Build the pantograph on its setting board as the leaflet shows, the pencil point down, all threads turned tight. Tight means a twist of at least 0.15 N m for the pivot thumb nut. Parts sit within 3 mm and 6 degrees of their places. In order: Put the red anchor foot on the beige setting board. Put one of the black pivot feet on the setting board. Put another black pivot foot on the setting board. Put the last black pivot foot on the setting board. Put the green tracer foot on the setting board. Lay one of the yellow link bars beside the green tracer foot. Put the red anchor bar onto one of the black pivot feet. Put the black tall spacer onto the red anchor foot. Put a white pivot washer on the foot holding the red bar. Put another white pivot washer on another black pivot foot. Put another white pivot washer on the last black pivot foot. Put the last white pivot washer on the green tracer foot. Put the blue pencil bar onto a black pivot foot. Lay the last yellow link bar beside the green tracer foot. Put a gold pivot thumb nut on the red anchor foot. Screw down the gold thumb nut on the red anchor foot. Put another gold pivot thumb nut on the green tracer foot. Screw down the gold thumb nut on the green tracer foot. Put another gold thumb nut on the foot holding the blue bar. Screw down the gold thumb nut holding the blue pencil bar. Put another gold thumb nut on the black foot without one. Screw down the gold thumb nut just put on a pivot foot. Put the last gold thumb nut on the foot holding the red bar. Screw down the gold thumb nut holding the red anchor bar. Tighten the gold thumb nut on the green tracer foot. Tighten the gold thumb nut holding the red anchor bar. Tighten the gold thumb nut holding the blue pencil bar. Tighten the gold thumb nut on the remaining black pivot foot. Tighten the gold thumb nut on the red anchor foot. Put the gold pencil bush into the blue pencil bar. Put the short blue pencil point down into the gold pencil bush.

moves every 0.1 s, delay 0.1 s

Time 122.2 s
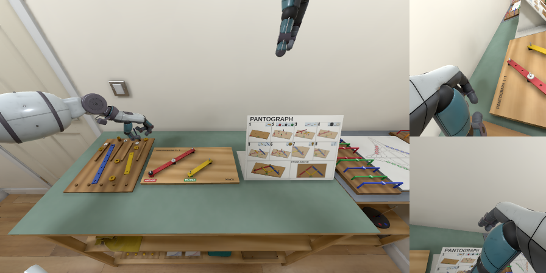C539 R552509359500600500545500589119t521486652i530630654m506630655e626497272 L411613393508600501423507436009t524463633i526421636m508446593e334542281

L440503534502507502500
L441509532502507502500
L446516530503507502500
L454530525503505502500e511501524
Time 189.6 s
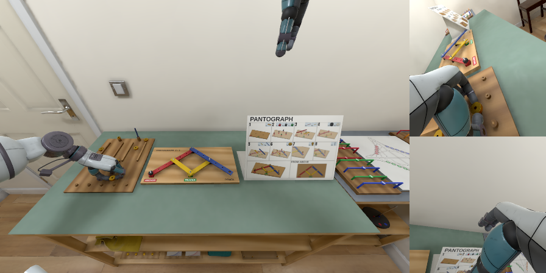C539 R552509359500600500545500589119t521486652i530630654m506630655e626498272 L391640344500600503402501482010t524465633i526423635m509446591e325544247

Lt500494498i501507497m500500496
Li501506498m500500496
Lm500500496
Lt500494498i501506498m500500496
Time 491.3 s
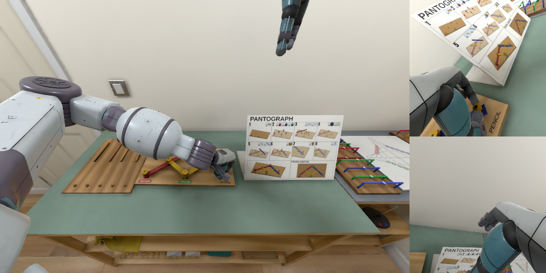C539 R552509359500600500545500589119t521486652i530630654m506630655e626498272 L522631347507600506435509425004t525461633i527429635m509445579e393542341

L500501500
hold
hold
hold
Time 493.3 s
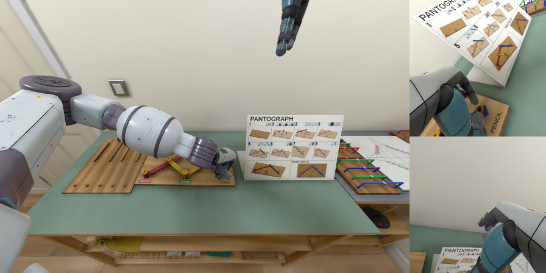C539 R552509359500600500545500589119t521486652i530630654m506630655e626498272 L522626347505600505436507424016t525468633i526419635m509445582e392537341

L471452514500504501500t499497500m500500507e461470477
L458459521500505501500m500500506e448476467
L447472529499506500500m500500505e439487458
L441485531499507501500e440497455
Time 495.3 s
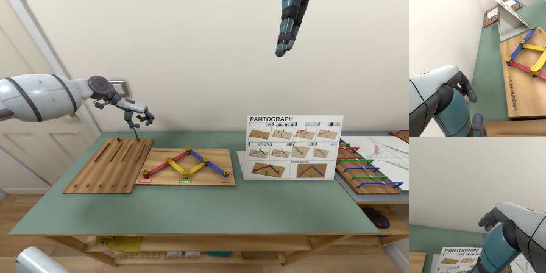C539 R552509359500600500545500589119t521486652i530630654m506630655e626498272 L408607406502600502408503462014t524466633i526418635m509445592e343537297

L463520520500505502500
L479522512
L492516505500501502500
hold
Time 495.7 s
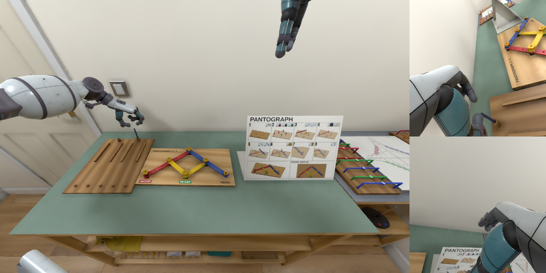C539 R552510359500600500545500589119t521486652i530630654m506630655e626498272 L394614413501600502406502467014t524466633i526418635m509445592e346538301

hold
L501500499
hold
hold
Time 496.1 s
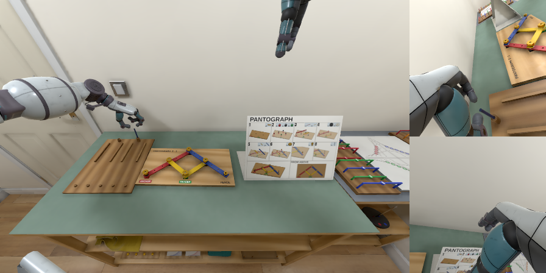C539 R552510359500600500545500589119t521486652i530630654m506630655e626498272 L394615414500600502406501467014t524466633i526418635m509445592e346538302

L501508500496500499500t500499500i500502500
L502516499492500498500t500496500i500504500
L502519500492500499500t500499499i500502499e511499514
L501516500t500500499i500501500
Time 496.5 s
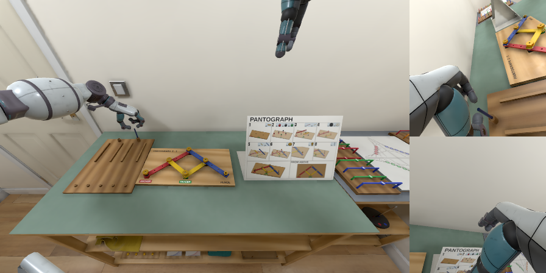C539 R552510359500600500545500589119t521486652i530630654m506630655e626498273 L395619413502600495406500467011t524464633i526420635m509445592e349538306

L501508500t500501500
Lt500499500i500502500
Lt500500501i500501500
L499500500
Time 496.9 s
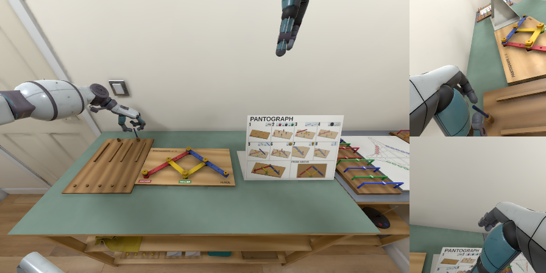C539 R552509359500600500545500589119t521486652i530630654m506630655e626498272 L395621413501600493406499467011t524464633i526421635m509445592e350538306

Lt500497499i500502499m500500499
Lt500497500i500503500m500500501
Lt500495500i501505500
Lm500500501
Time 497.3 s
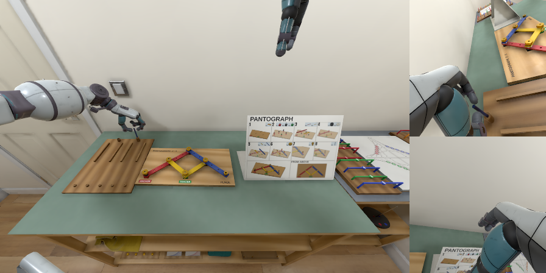C539 R552509359500600500545500589119t521486652i530630654m506630655e626498272 L395621413501600493406499467008t524462633i526423635m509445592e350538306

Lt500497500i501504500
Lt500497500i500504500
Lt500497500i500504501
Lt500496500i500504500
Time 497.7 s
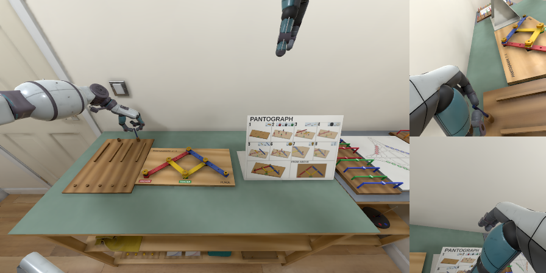C539 R552509359500600500545500589119t521486652i530630654m506630655e626498272 L395621413501600493406499467001t524458633i527428635m509445593e350538307

Lt500496500i501505500
Lt500496500i501505500
Lt500500499i500501499
Lt500498498i500502498m500500497
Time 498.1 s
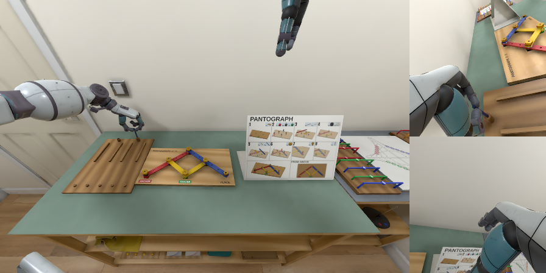C539 R552509359500600500545500589119t521486652i530630654m506630655e626498272 L395621413501600493406499467000t524456634i528432636m509445593e350538306

Lt501496497i501503497m500501496
hold
Lt501495498i501504498m500500496
Lm500500496
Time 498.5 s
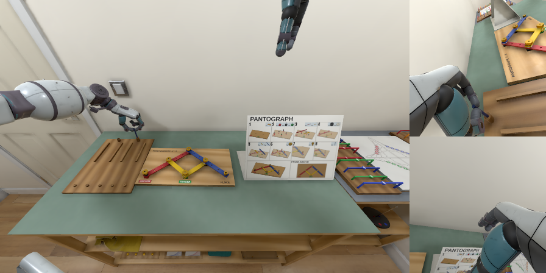C539 R552509359500600500545500589119t521486652i530630654m506630655e626498272 L395621413501600493406499467000t524455633i528432635m509446589e350538306

Lm500500496
Lm500500496
Lm500500496
L500496500
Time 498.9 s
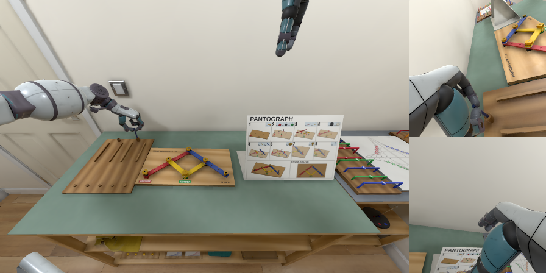C539 R552509359500600500545500589119t521486652i530630654m506630655e626498272 L395621413501600493406499467000t524455633i528432635m509446584e350538306

L500491500m500500496
L500485501
L500482501
L500478501m500498498
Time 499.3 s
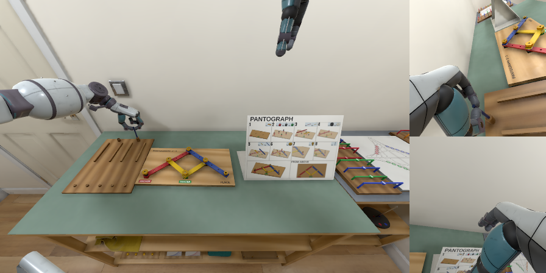C539 R552509359500600500545500589119t521486652i530630654m506630655e626498272 L395617413501600493406499467000t524455633i528432635m509446580e349537306

L502476499
L514471493
L529468485e492493490
L546473476501500500500e490494487
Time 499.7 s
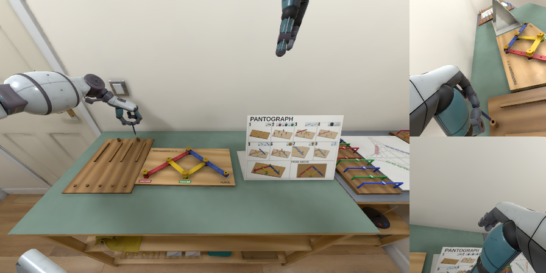C539 R552509359500600500545500589119t521486652i530630654m506630655e626498272 L398607411502600494406499467000t524455633i528432635m509444578e347535303

L557484470e491497487
L564494466501500500500e494500491
L566498466501500500500e497500495
L567500466e500499500
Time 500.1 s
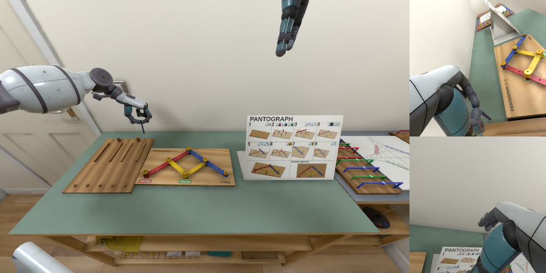C539 R552509359500600500545500589119t521486652i530630654m506630655e626498272 L421601400501600495406499467000t524455633i528432635m509444578e344534299

L568501465501500499500e502498504
L568500465e505496508
L567500465501500499500e509494513
L567500465501500499500e513491516
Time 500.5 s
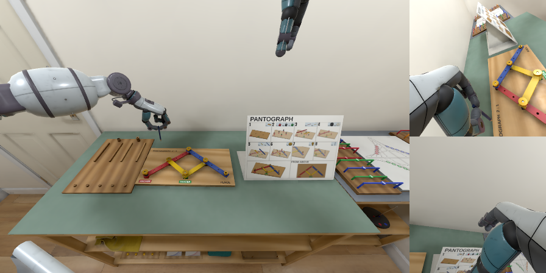C539 R552509359500600500545500589119t521486652i530630654m506630655e626498272 L448601386501600497406499467000t524455633i528432635m509444578e347533302

L568501465e517488521
L567501465501500500500e522487526
L567501466502500500500e527484529
L567500466e530483531
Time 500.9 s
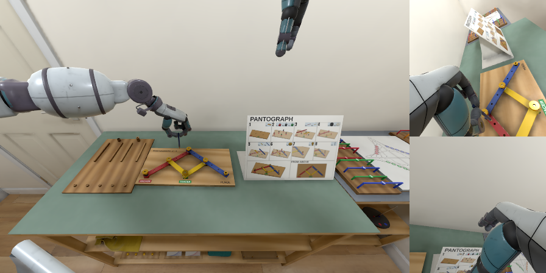C539 R552509359500600500545500589119t521486652i530630654m506630655e626498272 L475601373500600498406500467000t524455633i528432635m509444578e355527312

L567501465e537481534
L567501466501500499500e543482536
L566504466e549483537
L563508468502500499500e549489535
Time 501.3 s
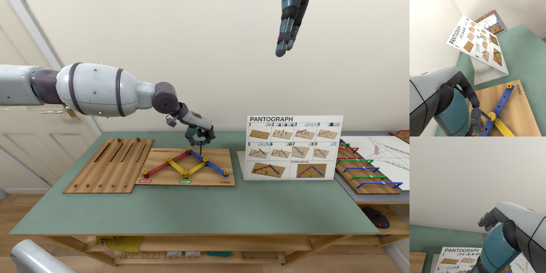C539 R552509359500600500545500589119t521486652i530630654m506630655e626498272 L502601359500600500406500467000t524455633i528432635m509444578e372520327

L557513471e549494532
L539521479e537503524
L521522490
L507515498
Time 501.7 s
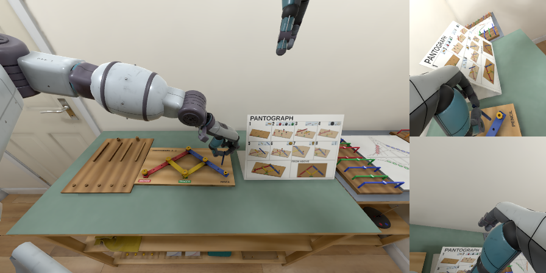C539 R552509359500600499545501589119t521486652i530630654m506630655e625497272 L521606349500600501406501467000t524455633i528432635m509444578e387518336

hold
hold
hold
L500500500
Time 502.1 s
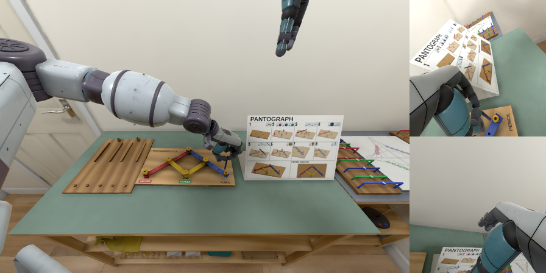C539 R552509359500600500545500589119t521486652i530630654m506630655e626498272 L523609349501600501406502467000t524455633i528432635m509444578e388520337

L501501497501500499500
L502502493501501497500
L502505492501501496500
L501508495t502496499
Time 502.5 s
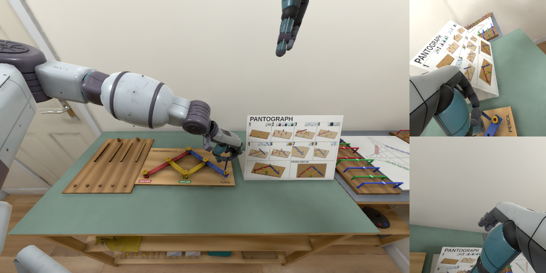C539 R552509359500600500545500589119t521486652i530630654m506630655e626498272 L523610347503600502405504468000t524455633i528432635m509444578e387522337

L501513498
L501516500
L500516501
L500516501e501508502
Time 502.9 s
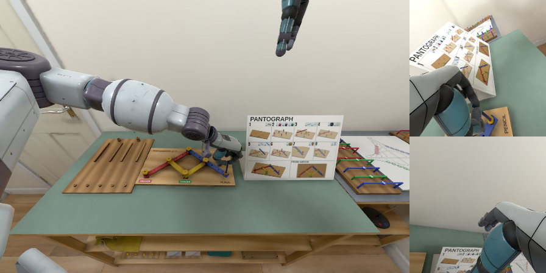C539 R552509359500600500545500589119t521486652i530630654m506630655e626498272 L524615346505600503405506468000t525455633i528432635m509444578e387526338

L500511500e503503502
L500506499
hold
hold
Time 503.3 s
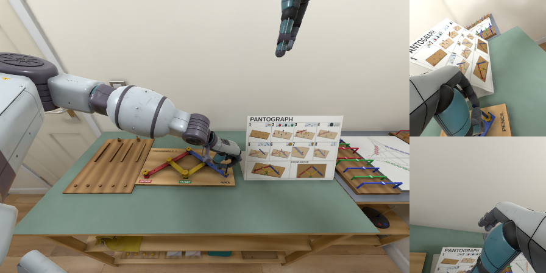C539 R552509359500600499545500589119t521486652i530630654m506630655e626498272 L524619346505600503405506468000t525455633i528432635m509444578e388527338

hold
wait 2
L500500500500499500500t500498499i500502499
Lt500499500i500501500
Lt500501500i500499500
